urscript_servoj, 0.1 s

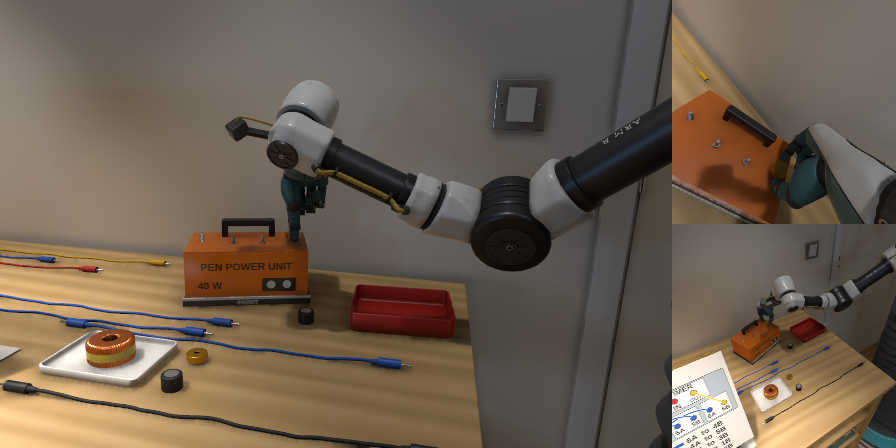R joints 37 32 78 -8 -102 68, 495 -560 928, 1 1 -100, 8 -100 -1, 16, tips 14 26 124, 15 69 125, 7 44 67, -10 41 59, -21 39 53. Torso joints 322. Base. Camera 454 263 1138, -3 -97 -23, -100 3 3
servoj([0.6405, 0.5654, 1.3681, -0.1319, -1.7749, 1.1784])
rq_move(214)
set_thumb([0.014, 0.026, 0.124])
set_index([0.015, 0.069, 0.125])
set_middle([0.007, 0.044, 0.067])
set_ring([-0.010, 0.041, 0.059])
set_little([-0.021, 0.039, 0.053])
set_torso([0.322])
set_base([0.000, 0.000, 0.0000])

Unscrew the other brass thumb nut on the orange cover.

servoj([0.8528, 0.4633, 1.0317, -0.3519, -1.9046, 1.5091])
rq_move(215)
set_thumb([0.015, 0.025, 0.124])
set_index([0.015, 0.068, 0.125])
set_middle([0.007, 0.044, 0.073])
set_ring([-0.010, 0.041, 0.062])
set_little([-0.021, 0.039, 0.056])
